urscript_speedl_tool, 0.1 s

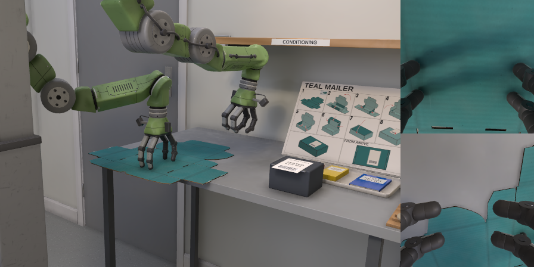R 133 302 1373, -19 98 -2, -65 -14 -74, 49, tips 18 -32 132, 18 32 131, -18 32 131, -18 -32 131. L -132 394 1320, 1 100 0, 57 0 82, 99, tips 18 56 147, 18 -59 146, -18 -59 146, -18 55 146. Base. Camera 1211, 0 22 98, 100 -2 0

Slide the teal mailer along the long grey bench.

speedl(in_tool([-0.009, 0.002, 0.000, 0.00, 0.00, 0.00]), a=5) # right
rq_move(155) # right
set_thumb([0.000, 0.000, 0.000]) # right
set_index([0.000, 0.000, 0.000]) # right
set_middle([0.000, 0.000, 0.000]) # right
set_ring([0.000, 0.000, 0.000]) # right
speedl(in_tool([0.003, -0.007, -0.018, -0.28, 0.02, 0.04]), a=5) # left
rq_move(54) # left
set_thumb([0.000, 0.000, 0.000]) # left
set_index([0.000, 0.012, 0.007]) # left
set_middle([0.000, 0.028, 0.004]) # left
set_ring([0.000, 0.000, 0.000]) # left
set_base([0.000, 0.000, 0.00])
